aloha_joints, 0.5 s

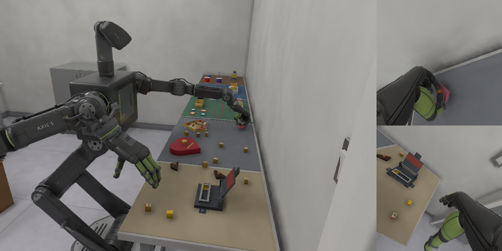R joints 98 116 -74 134 91 -74 20, 289 -422 203, 0 -1 -100, 100 -1 0, 96, tips 15 -12 123, 21 106 124, 4 106 125, -13 107 122, -28 104 102. L joints 67 53 -68 58 60 -52 28, 631 483 20, 1 -1 -100, -94 -33 0, 2, tips 18 -34 106, 19 -57 108, 7 -43 68, -10 -40 60, -21 -39 54. Torso joints 351. Base. Camera 513 -1000 611, -13 92 -38, 99 15 3
[1.178, 0.925, -1.179, 1.018, 1.050, -0.915, 0.496, 0.02, 0.018, -0.034, 0.106, 0.019, -0.057, 0.108, 0.007, -0.043, 0.068, -0.010, -0.040, 0.060, -0.021, -0.039, 0.054, 1.706, 2.025, -1.284, 2.347, 1.593, -1.295, 0.356, 1.00, 0.015, -0.012, 0.123, 0.021, 0.106, 0.124, 0.004, 0.106, 0.125, -0.013, 0.107, 0.122, -0.028, 0.104, 0.102, 0.351, 0.000, 0.000, 0.000]

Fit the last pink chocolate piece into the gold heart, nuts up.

[1.126, 1.301, -1.184, 1.541, 1.168, -0.933, 0.509, 0.00, 0.018, -0.038, 0.104, 0.020, -0.051, 0.105, 0.007, -0.043, 0.064, -0.010, -0.041, 0.057, -0.021, -0.040, 0.052, 1.706, 2.025, -1.284, 2.347, 1.593, -1.295, 0.356, 1.00, 0.015, -0.012, 0.123, 0.021, 0.106, 0.124, 0.004, 0.106, 0.125, -0.013, 0.107, 0.122, -0.028, 0.104, 0.102, 0.351, 0.000, 0.000, 0.000]
